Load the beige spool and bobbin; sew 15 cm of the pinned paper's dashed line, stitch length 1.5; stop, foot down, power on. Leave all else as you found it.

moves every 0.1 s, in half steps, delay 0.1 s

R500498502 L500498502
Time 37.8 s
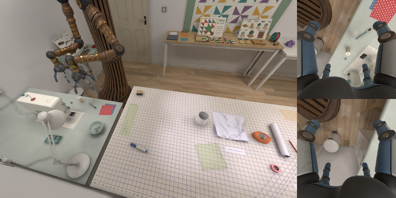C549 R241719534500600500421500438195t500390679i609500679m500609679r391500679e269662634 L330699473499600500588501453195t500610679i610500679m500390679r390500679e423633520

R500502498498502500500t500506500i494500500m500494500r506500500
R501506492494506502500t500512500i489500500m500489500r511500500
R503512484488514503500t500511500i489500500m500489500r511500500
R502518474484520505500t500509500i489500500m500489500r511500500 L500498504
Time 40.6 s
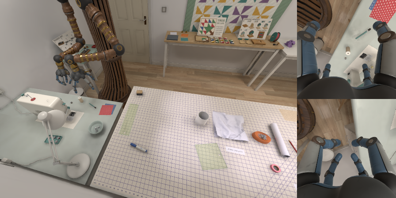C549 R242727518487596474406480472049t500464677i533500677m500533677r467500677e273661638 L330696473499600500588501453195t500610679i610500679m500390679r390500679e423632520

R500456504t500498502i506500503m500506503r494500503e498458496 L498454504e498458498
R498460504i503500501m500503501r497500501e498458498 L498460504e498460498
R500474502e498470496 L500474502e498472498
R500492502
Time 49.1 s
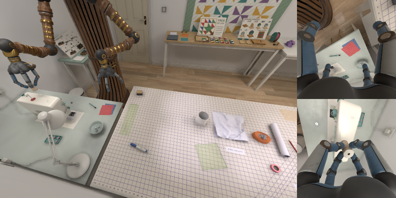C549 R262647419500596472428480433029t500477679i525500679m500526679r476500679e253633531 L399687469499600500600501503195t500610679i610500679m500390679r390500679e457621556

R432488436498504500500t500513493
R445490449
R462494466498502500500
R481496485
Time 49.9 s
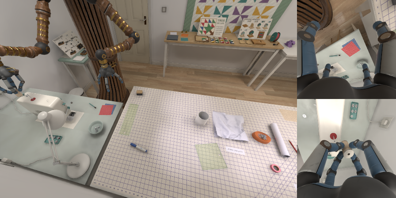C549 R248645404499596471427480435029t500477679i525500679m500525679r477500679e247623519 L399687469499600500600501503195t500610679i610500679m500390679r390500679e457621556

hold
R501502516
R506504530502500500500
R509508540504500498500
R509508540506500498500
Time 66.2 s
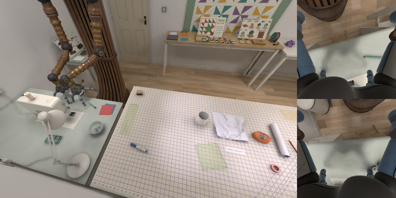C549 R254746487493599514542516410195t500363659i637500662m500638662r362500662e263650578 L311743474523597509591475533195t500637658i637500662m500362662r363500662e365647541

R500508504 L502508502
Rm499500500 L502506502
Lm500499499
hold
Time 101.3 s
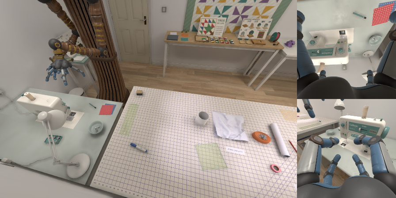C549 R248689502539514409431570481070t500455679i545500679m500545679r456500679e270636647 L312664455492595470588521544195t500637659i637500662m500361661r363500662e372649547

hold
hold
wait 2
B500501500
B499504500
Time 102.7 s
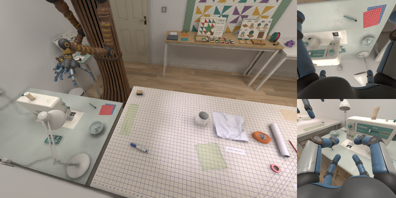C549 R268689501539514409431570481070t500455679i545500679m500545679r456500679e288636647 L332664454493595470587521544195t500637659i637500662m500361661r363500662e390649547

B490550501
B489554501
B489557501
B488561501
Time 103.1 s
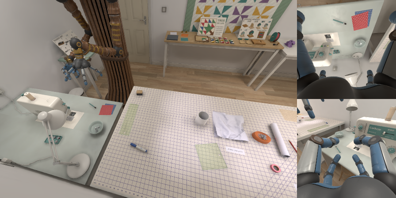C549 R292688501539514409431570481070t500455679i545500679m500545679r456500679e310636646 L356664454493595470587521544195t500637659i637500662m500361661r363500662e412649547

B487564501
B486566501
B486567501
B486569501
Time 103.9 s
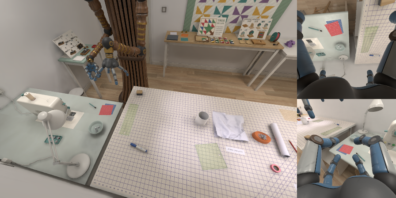C549 R353688499540514409431570481070t500455679i545500679m500545679r456500679e369636645 L417664453493595470587521545195t500637659i637500662m500361661r363500662e472649546

B485570501
B486569501
B486567501
B487565501
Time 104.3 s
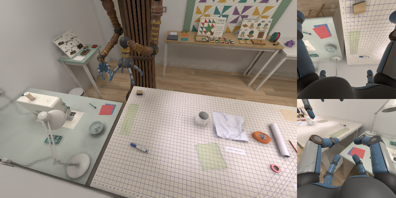C549 R385688499540514409431570480070t500455679i545500679m500545679r456500679e401636645 L449663453493595470587521545195t500637659i637500662m500361661r363500662e504649546

B487563501
B488560501
B488557501
B489553501
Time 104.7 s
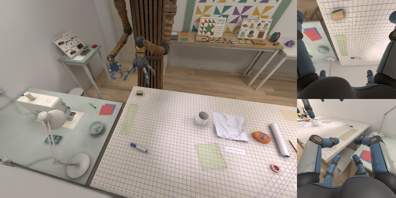C549 R413688498540514409431570480070t500455679i545500679m500545679r456500679e429636644 L477664452493595470587521545195t500637659i637500662m500361661r363500662e532649546

B490549501
B491544501
B492540501
B493535500
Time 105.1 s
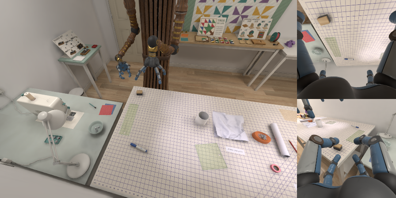C549 R434688498540514410431570480070t500455679i545500679m500545679r456500679e451636644 L499664452493595470587521545195t500637659i637500662m500361661r363500662e555649546

B494530500
B495525500
B496520501
B497514501
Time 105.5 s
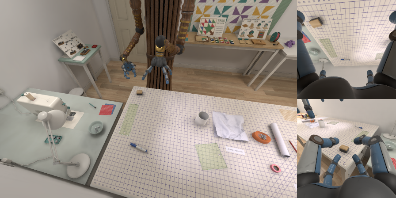C549 R447688498540514410431570480070t500455679i545500679m500545679r456500679e465636644 L512664452493595470587521545195t500637659i637500662m500361661r363500662e569649546

B498508500
B499504500
B500504500
B499508500
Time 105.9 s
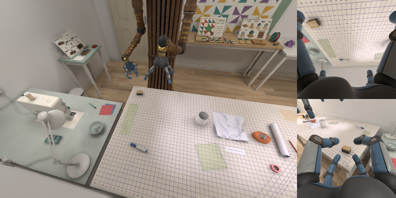C549 R451688498541514410431570480070t500455679i545500679m500545679r456500679e469636644 L516664452493595470587521546195t500637659i637500662m500361661r363500662e573649546

B497514499
B496520499
B495525499
B494530500
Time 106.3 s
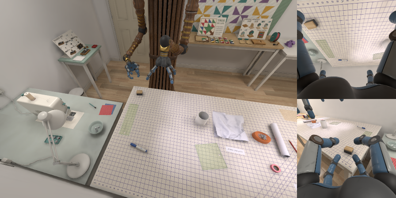C549 R457689498541514410432570480070t500455679i545500679m500545679r456500679e475636644 L521664452493595470587520545195t500637659i637500662m500361661r363500662e579649546

B493535499
B492540499
B491545499
B491549499
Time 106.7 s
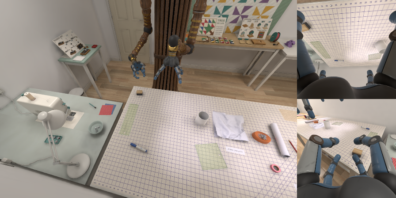C549 R473689498540514410431570480070t500455679i545500679m500545679r456500679e490636644 L538664452493595470587520545195t500637659i637500662m500361661r363500662e594649546

B490553498
B489556498
B488559499
B487562499
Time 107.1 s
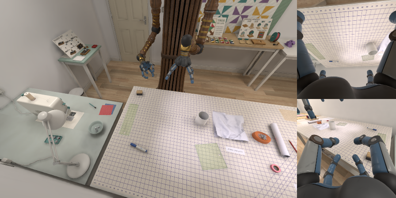C549 R497688498540514409431570480070t500455679i545500679m500545679r456500679e514636644 L561664452493595470587521545195t500637659i637500662m500361661r363500662e617649545

B487565498
B487567498
B487569499
B486570499
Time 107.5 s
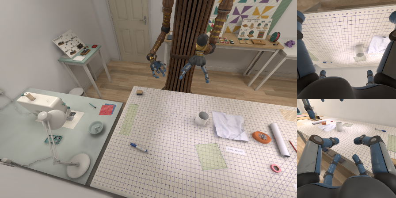C549 R526688498539514409431570481070t500455679i545500679m500545679r456500679e543636644 L590664452493595470587521544195t500637659i637500662m500361661r363500662e646649545

B486570498
B486570498
B486570498
B486570498
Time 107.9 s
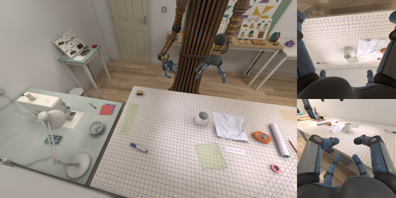C549 R557688498539514409431570481070t500455679i545500679m500545679r456500679e575636644 L621664451493595470587521544195t500637659i637500662m500361661r363500662e677649544

B487569498
B487567498
B487565499
B488563499
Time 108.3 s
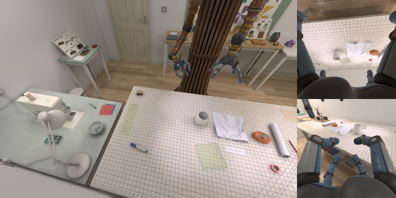C549 R587688498538514409431570482070t500455679i545500679m500545679r456500679e606636643 L651664451492595470588521543195t500637659i637500662m500361661r363500662e707649543

B489560498
B489556498
B489553499
B490549499
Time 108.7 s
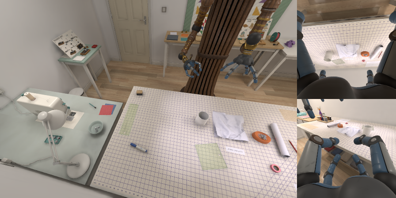C549 R613688497538514408431570482070t500455679i545500679m500545679r456500679e633636643 L677664450492595470588521543195t500637659i637500662m500361661r363500662e734649542

B491545499
B492540499
B493536499
B494531499
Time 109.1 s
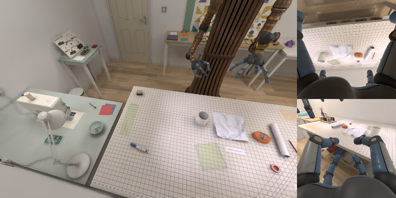C549 R633688497538514408431570482070t500455679i545500679m500545679r456500679e654636642 L696664449492595470588521543195t500637659i637500662m500361661r363500662e754649541

B495526499
B496520500
B497514500
B498509500
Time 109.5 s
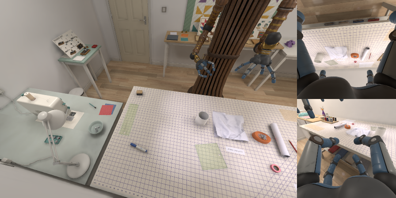C549 R643688497537514408431570482070t500455679i545500679m500545679r456500679e666636642 L707664449492595470588521543195t500637659i637500662m500361661r363500662e766649540

hold
hold
hold
hold
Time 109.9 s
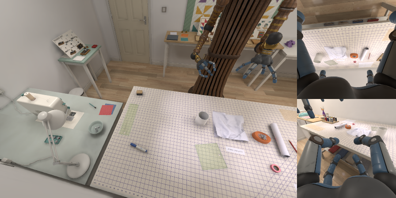C549 R644688497537514408431570482070t500455679i545500679m500545679r456500679e668636642 L708664449492595470588521543195t500637659i637500662m500361661r363500662e769649540

hold
hold
hold
hold
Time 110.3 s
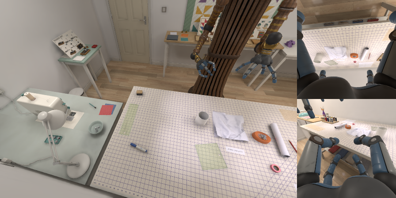C549 R644688497538514408431570482070t500455679i545500679m500545679r456500679e668636642 L707664449492595470588521543195t500637659i637500662m500361661r363500662e769649540

R502502502 L502502502
R502512502e500512500 L502512502e500512500
R502524502e500528500 L502524502e500528498
R502538502e500540500 L502538502e500540498
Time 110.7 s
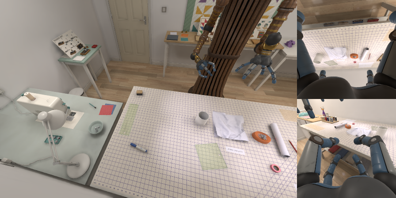C549 R644691497537514408431570482070t500455679i545500679m500545679r456500679e668637642 L707666449492595470588521543195t500637659i637500662m500361661r363500662e769650541

R502548502e500544496 L502546502e500542502
R502550500e500544494 L502550502e502542506
R500544502e500542496 L502544502e500540502
R500538502e500540500 L502538502e500540500
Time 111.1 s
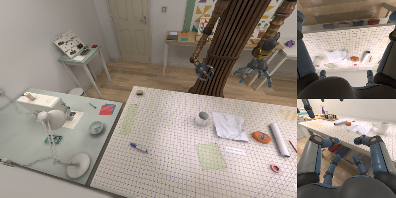C549 R644701497537514408431570482070t500455679i545500679m500545679r456500679e668646641 L708676449492595470588521543195t500637659i637500662m500361661r363500662e769659541

R502536502e500540502 L502536502e500540498
R502538502e500540500 L502540502e500540498
R502538502e500540500 L502538502e500540498
R502536502e500540500 L502536502e498540498
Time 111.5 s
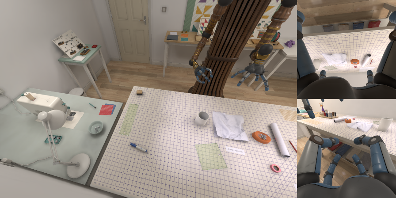C549 R644710497537514408431570482070t500455679i545500679m500545679r456500679e668655641 L707685449492595470588521543195t500637659i637500662m500361661r363500662e769668541

R502538502e500540500 L502538502e498540498
R502538502e500540500 L502536502e500540498
R502528502e498538504 L502528502e498538494
R502514502e498524506 L502514502e497526492
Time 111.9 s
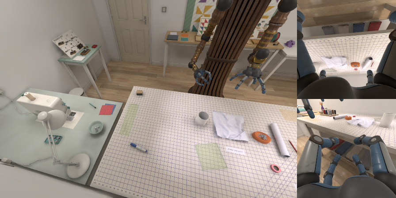C549 R644718497537514408431570482070t500455679i545500679m500545679r456500679e668664641 L708693449492595470588521543195t500637659i637500662m500361661r363500662e769677541

hold
hold
hold
hold
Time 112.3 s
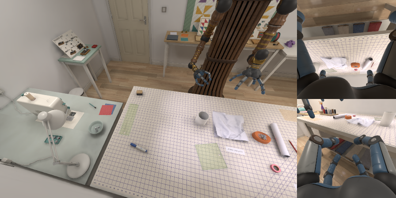C549 R644719497537514408431570482070t500455679i545500679m500545679r456500679e668666642 L708694449492595470588521543195t500637659i637500662m500361661r363500662e769680540

R504500500r499500500 L500500498t500499501i499500501m500501501r501500501
R516500497t500494500i506500500m500506500r494500500 L491502485500504500500t500494506i493500504m500508504r507500504
R532500492500502500500t500493500i507500500m500507500r493500500 L482506469500510500500t500488511i487500508m500513508r513500508
R553500485500504500500r494500500 L471508450500516502500t500489510i488500507m500513507r512500507
R571500479500504500500 L460510432498520502500t500489508i490500506m500511507r510500506
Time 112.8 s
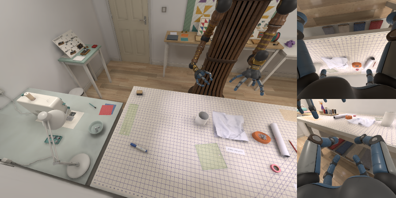C549 R648720496537514408431570483079t500450679i549500679m500549679r451500679e669666642 L705695445491595471590520539195t500631664i631500666m500368665r369500666e767679537

R583500479500504500500 L455510423498524502500t500489507i491500506m500510506r509500506
R589502476500504500500 L453512419498526502500t500490506i487500508m500512508r513500508
R593502476500504500500 L450512417498526504500t500492505i488500507m500512507r512500507
R593500476500504500500e522498501 L449512417498524504500t500493504i487500505m500511505r513500505
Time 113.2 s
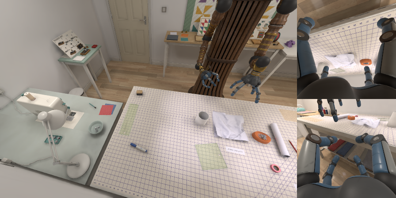C549 R665720490534514407430570485084t500448679i552500679m500552679r449500679e675665643 L695698429486595473595521523195t500617675i619500674m500381673r381500674e763675523

R587500478500504500500e520498497 L450510417498524504500t500493503i488500503m500512503r512500503
R575502481500504500500e522500493 L449510419498526502500t500493502i490500501m500510501r510500501
R557502486 L449510419498526502500t500493500i489500500m500512500r511500500
R540500491 L449512419498526504500t500494500i488500500m500512500r512500500
